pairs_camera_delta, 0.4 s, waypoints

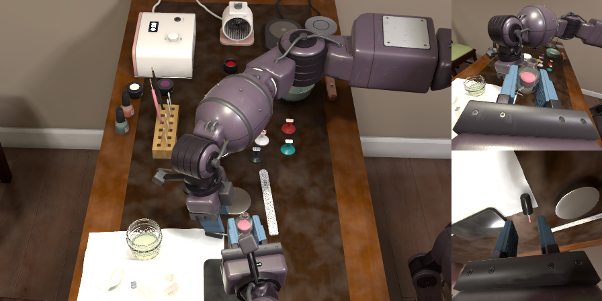R -20 132 1210, 20 70 69, 22 -72 66, 34. L 30 129 1011, -18 -73 66, 98 -10 15, 30. Camera 1047, 2 -68 -73

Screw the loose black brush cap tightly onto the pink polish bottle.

R: position x=-1 y=+10 z=+13 | L: position x=+0 y=+0 z=+0 grip=-30
